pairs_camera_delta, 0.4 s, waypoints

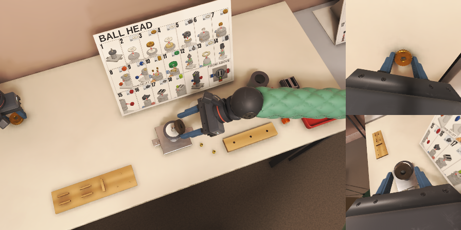R 33 32 906, -81 32 50, -13 -92 37, 57. L -535 8 1003, 0 37 93, -94 31 -13, 45. Camera 950, 0 -37 -93

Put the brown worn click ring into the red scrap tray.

R: position x=+0 y=-3 z=-7 rotation rx=+0.0 ry=+0.0 rz=+0.1 grip=-25 | L: position x=+0 y=-3 z=-8 rotation rx=-0.1 ry=+0.0 rz=-0.1 grip=-5
